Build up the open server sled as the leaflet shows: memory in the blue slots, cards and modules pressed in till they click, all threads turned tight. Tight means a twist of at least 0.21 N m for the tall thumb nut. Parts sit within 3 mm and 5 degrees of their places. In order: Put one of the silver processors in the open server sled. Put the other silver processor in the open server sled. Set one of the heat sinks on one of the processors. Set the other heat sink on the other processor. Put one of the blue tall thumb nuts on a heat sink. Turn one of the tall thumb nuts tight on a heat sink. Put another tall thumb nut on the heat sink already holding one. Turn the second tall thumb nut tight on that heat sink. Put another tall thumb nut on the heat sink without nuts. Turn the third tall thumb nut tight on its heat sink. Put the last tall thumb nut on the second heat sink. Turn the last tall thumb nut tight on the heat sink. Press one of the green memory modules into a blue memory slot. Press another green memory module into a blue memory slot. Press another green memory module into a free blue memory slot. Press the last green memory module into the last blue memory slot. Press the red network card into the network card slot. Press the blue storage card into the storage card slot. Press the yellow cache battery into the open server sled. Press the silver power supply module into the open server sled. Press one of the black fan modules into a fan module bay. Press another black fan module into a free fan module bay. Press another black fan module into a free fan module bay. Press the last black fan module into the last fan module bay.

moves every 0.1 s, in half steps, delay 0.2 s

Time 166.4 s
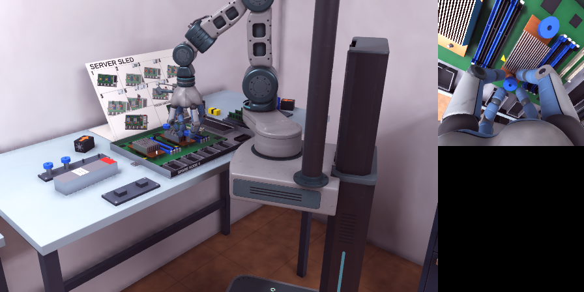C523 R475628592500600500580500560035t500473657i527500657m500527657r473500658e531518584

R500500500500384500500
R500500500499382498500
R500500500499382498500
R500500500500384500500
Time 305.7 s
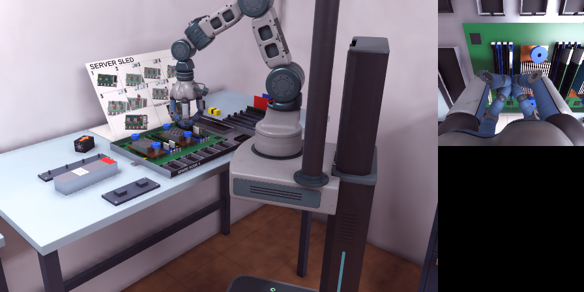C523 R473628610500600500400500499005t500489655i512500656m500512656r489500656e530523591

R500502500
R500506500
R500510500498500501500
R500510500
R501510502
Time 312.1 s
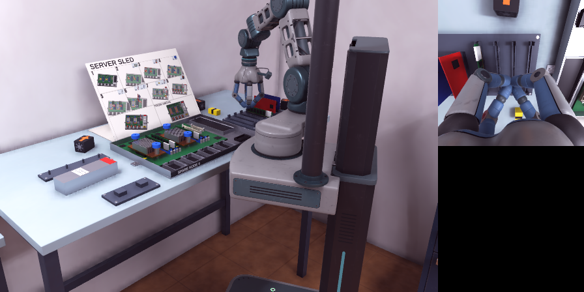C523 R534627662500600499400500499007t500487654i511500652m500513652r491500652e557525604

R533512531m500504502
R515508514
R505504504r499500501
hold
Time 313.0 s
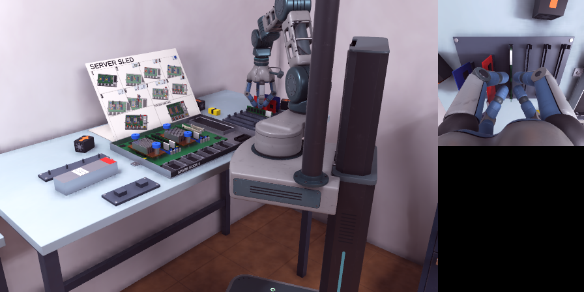C523 R544629671500600500400500499020t500481657i519500657m500520657r480500658e561529611

R498518501
R500512500
R500508500
hold
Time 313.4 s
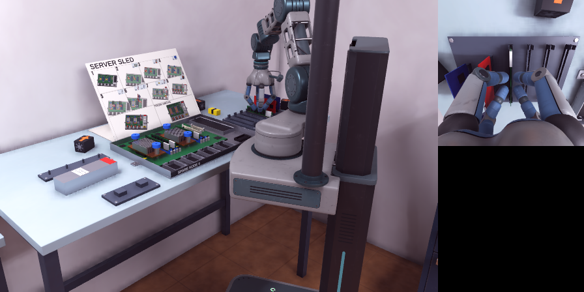C523 R544633671500600499400500499020t500481657i519500657m500520657r480500658e561530612

hold
hold
Rt500504500i495500500m500495500r505500500
R500500500500500500500
Rt500504500i495500500r505500500
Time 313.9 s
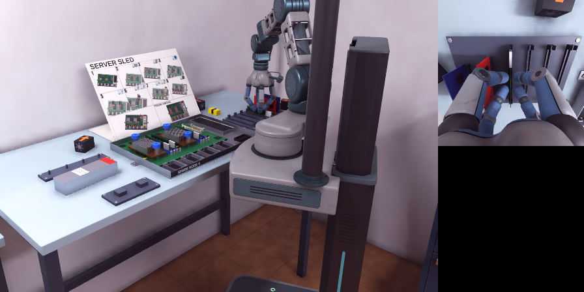C523 R544634671500600500400500499020t500481657i519500657m500520657r480500657e560530612

Rt500504500i495500500m500495500r505500500
Rt500504500i495500500m500495500r505500500
Rt500501500i499500500m500499500r501500500
Rt500508495i486500492m500487492r514500492
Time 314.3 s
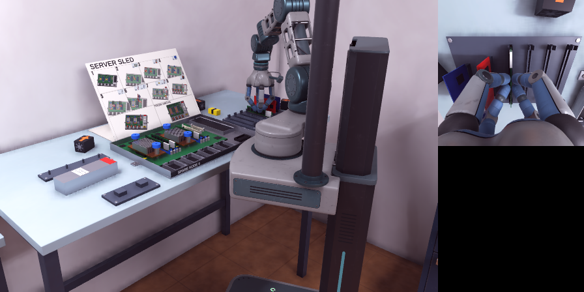C523 R544634671500600500400500499011t500485658i515500658m500515658r485500658e560530612

Rt500517489i473500482m500474482r527500482
Rt500523484i465500473m500466474r535500473
Rt500521486i467500475m500468476r533500475
Rt500520487
hold
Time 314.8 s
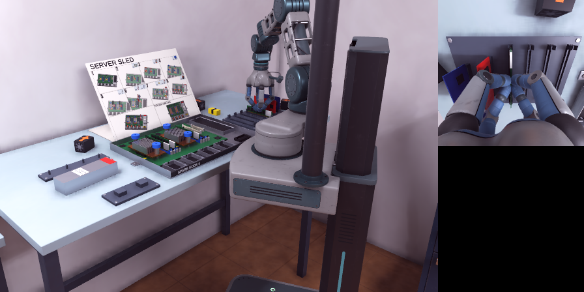C523 R544634671500600500400500499005t500488655i512500656m500512656r488500656e560530612

hold
R498478497
R489458491
R462456465
R435470443e487480456
R417482428e481482455
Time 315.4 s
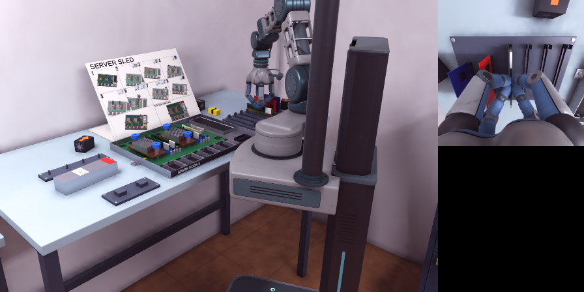C523 R543629671500600500400500499004t500488655i512500656m500512656r488500656e561528610

R413490421e477484460
R410494421
R408498422
R408500422
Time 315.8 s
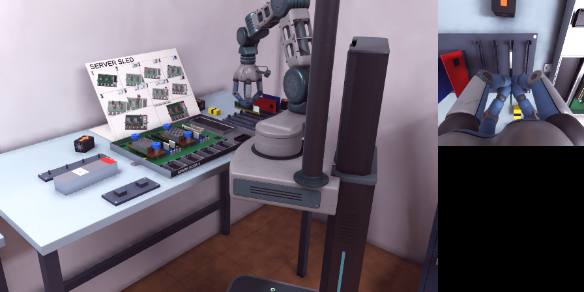C523 R528625657500600500400500499005t500488655i512500656m500512656r488500656e557524601

R410500421
R410500421
R410500421
R410502421
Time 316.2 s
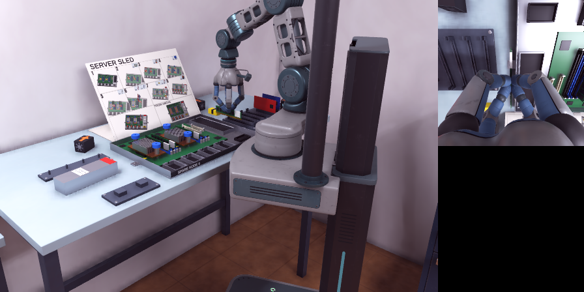C523 R509625641501600500400501499004t500488655i512500656m500512656r488500656e550522595

R411502423
R416504426
R425508435
R446516452e463512499
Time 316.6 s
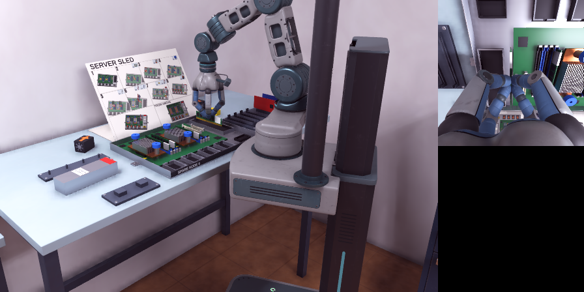C523 R490625624501600500400501499004t500488655i512500656m500512656r488500656e542521593

R468522471
R488516489
hold
hold
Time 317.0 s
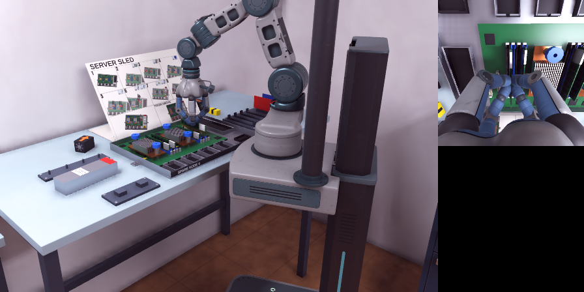C523 R478628614501600500400501499004t500488655i512500656m500512656r488500656e533523592

hold
hold
hold
R502500499498500501500t500519488
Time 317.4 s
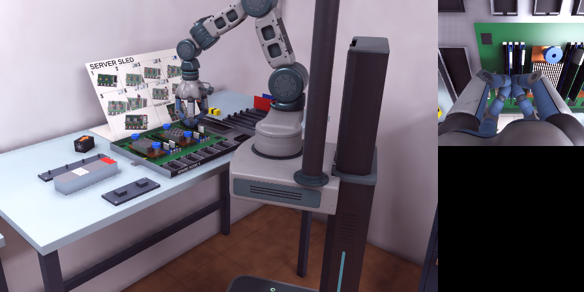C523 R477629614500600500400500499004t500488655i512500656m500512656r488500656e533523592

R503502501
R501504502497500502500
R500508500
R500508500
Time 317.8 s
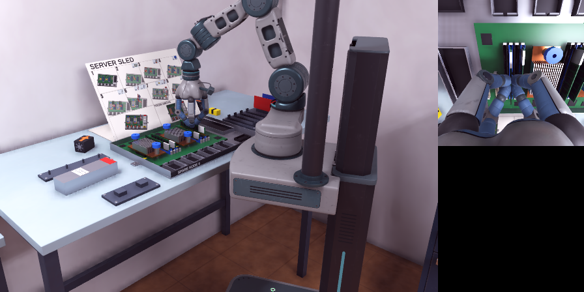C523 R478629614500600499400500499005t500488655i512500656m500512656r488500656e533523592

R500510500
R500510500
R500510500
R500510500
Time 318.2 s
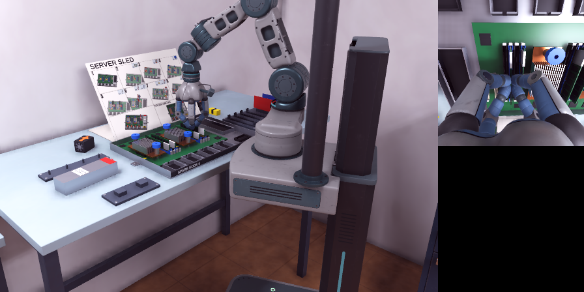C523 R478631614499600498400499499005t500488655i512500656m500512656r488500656e533523593

R500510500
R500508500
hold
hold
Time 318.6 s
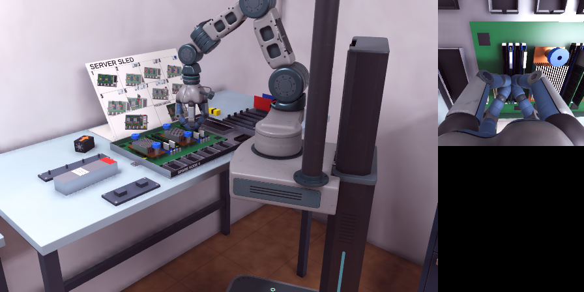C523 R478633614499600498400499499004t500488655i512500656m500512656r488500656e532524594

R500508500t500525482i459500464m500460466r541500464
R500514500t500527481i457500461m500459463r542500461
R500518500r543500461
R502522499t500528479m500458462
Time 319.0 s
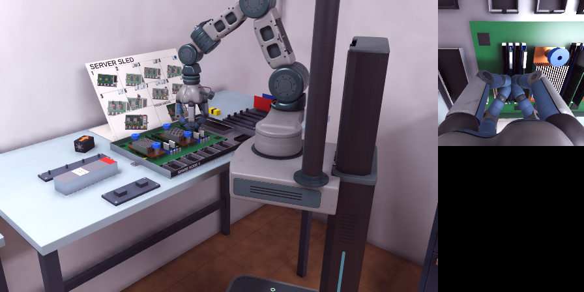C523 R477633614499600498400499499004t500489655i511500656m500511656r489500656e531524594

R502528499
R502532499
hold
hold
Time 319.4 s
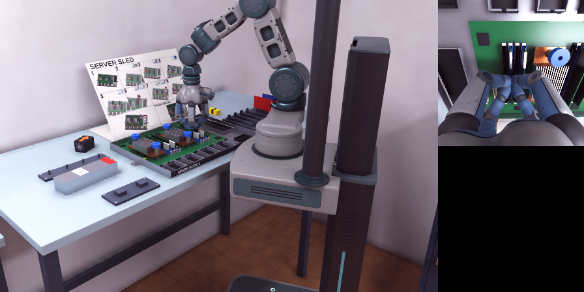C523 R478633614498600499400498499003t500489655i511500656m500511655r489500656e531524594

R500516500
R500504500t500522485i466500473m500467474r534500473
R500502500t500508496i487500493m500487493r513500493
R500502500t500499500i501500500m500501500r499500500
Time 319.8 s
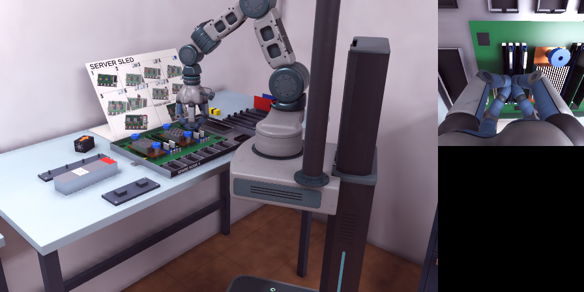C523 R478633614498600498400498499003t500489655i511500656m500511656r489500656e531524594

Rt500498500i502500500m500502500r498500500
hold
Rt500500499i500500499
R502498499m500499499r501500499
R503474501i499500499
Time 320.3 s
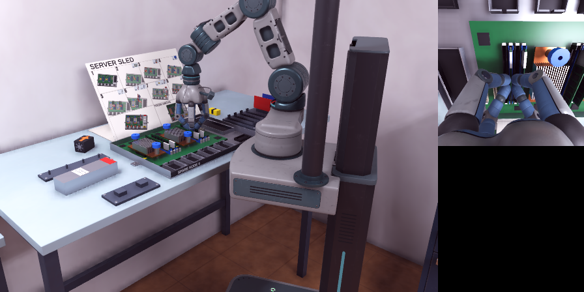C523 R477633614499600498400499499009t500486655i514500656m500514656r486500656e531524594

R510448508t500499499i500500499m500500499r500500499
R537436533t500499500i502500499m500501499r498500499
R567442559502500499500t500497502i504500501m500504501r496500501
R586460577t500496503i504500502m500504502r495500502
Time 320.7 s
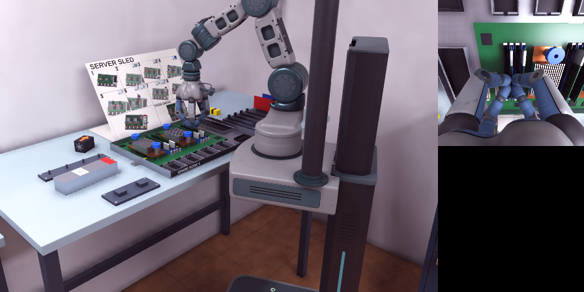C523 R478628614499600498400499499009t500486655i514500656m500514655r487500656e534523593

R595478586i503500502m500504502
R598490588t500498501i502500501
R600496590
R598498588t500499500i501500500
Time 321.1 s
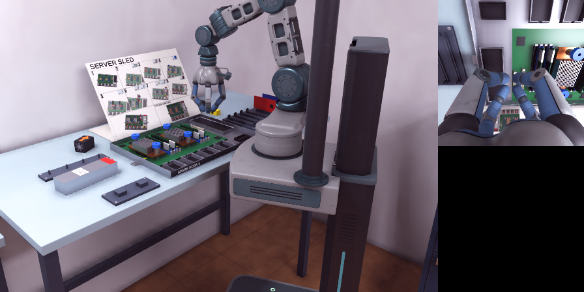C523 R495619629499600499400499499017t500482657i518500657m500517657r482500657e547520592

R598500588i501500500r499500500e533512524
R600500590
R601500588503500498500
R598500588
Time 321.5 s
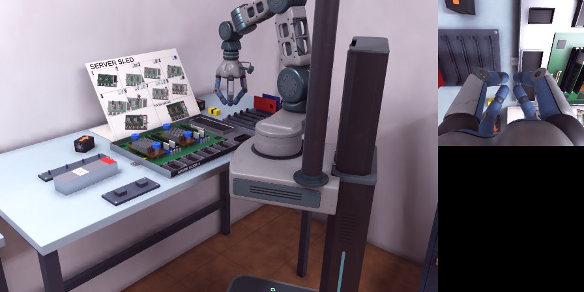C523 R515618647499600498400499499019t500481657i519500657m500519657r481500657e554521596

R596500587
R595500586
R587502579
R565508560
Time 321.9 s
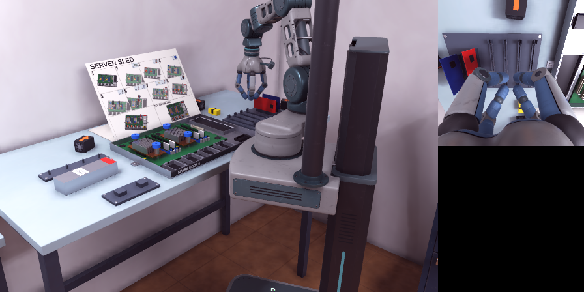C523 R536618665500600499400500499019t500481657i519500657m500519657r481500657e560525604

R540512538
R518510516
hold
hold
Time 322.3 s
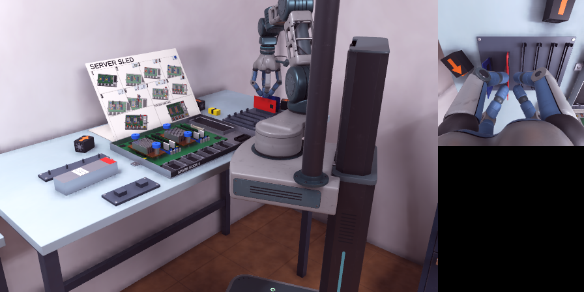C523 R551620678499600499400499499019t500481657i519500657m500519657r481500657e564529612

R497500499
hold
R498504501
R500512500
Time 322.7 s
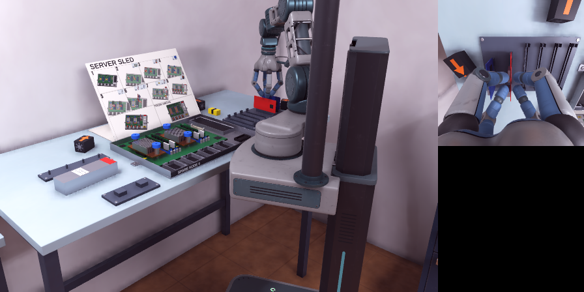C523 R552620679500600500400500499019t500481657i519500657m500519657r481500657e564529612

R500518500
R500520500
R498516501
R498510501
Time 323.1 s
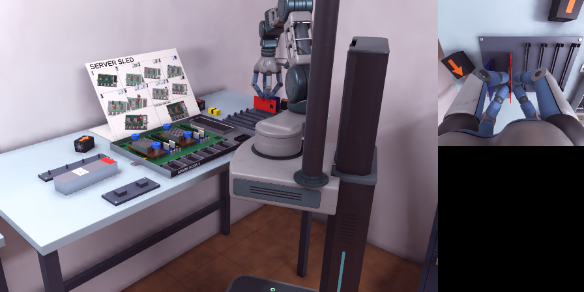C523 R552622679500600500400500499019t500481657i519500657m500519657r481500657e564530613

hold
hold
Rt500504500i495500500m500496500r504500500
hold
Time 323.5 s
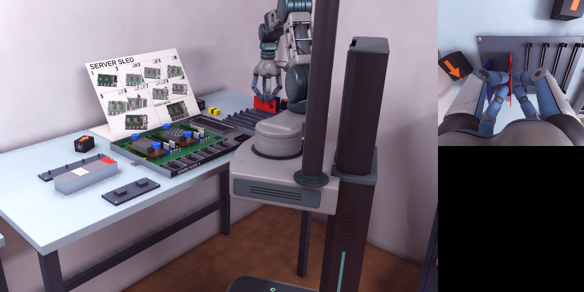C523 R552625679500600500400500499019t500481657i519500657m500519657r481500657e563530614

Rt500504500m500496500r504500500
Rt500504500i495500500m500495500r505500500
Rt500504500i495500500
Rt500505500i495500500m500495500r505500500
Rt500501500i499500500m500499500r501500500
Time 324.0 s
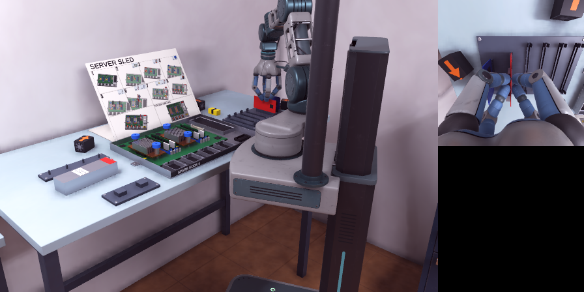C523 R552625679500600500400500499010t500486657i514500657m500514657r485500657e563530614

Rt500507495i488500493m500488493r511500493
Rt500514491i478500485m500478485r522500486
Rt500518488i471500480m500472480r528500481
R500500500i473500481r526500482
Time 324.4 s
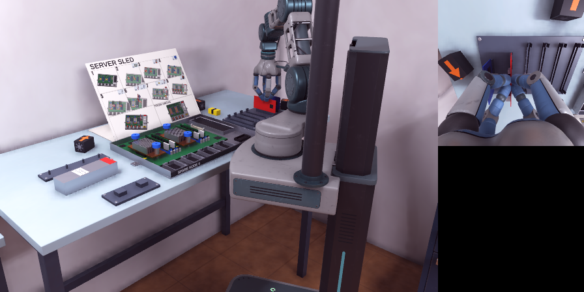C523 R552625679500600500400500499004t500488657i511500657m500511657r488500657e563530614

Rm500474482
Rt500516490
Rr525500483
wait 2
R491476494e503496486
R478456486e499488477
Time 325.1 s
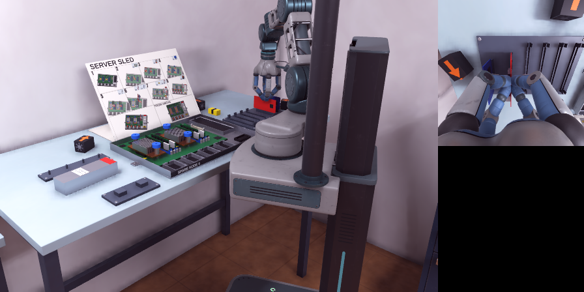C523 R552625679500600500400500499002t500490656i510500656m500510656r490500656e563530614

R450456466502500499500e486480466
R422472446
R406486436
R402492434
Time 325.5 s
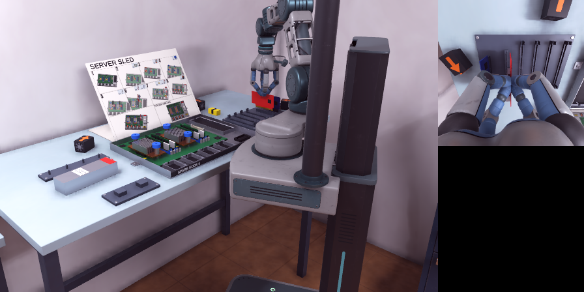C523 R547618676500600500400500499002t500490656i510500656m500510656r490500656e562528610

R402496434
R403498435
R403500435500500500500
R403500435
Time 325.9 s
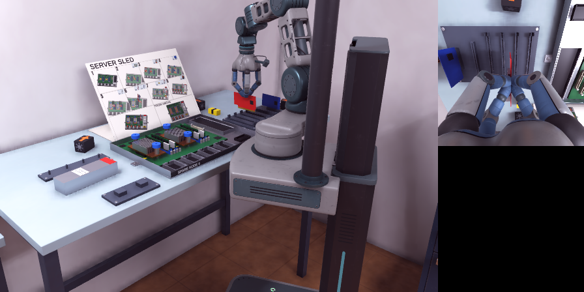C523 R527616662501600501400501499002t500490656i510500656m500510656r490500656e556524602

R403500435
R405500434
R405500434
R403502435500500500500
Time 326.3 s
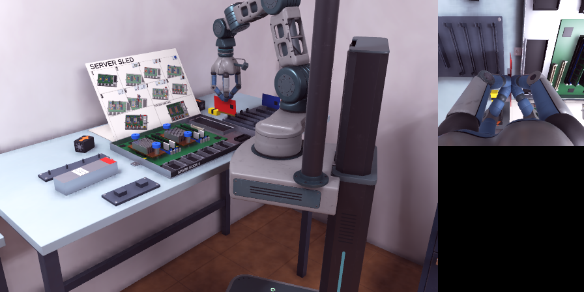C523 R506616649501600501400501499002t500490656i510500656m500510656r490500656e548522598

R403504435e452508497
R410508438
R434516453
R456522472
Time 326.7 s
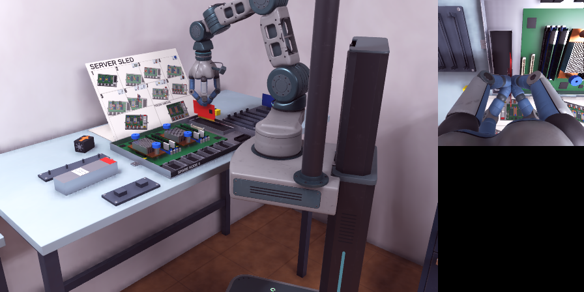C523 R486617636501600502400502499002t500490656i510500656m500510656r490500656e539522596

R479516487t500515491i473500481
R495506496500500500500
hold
hold
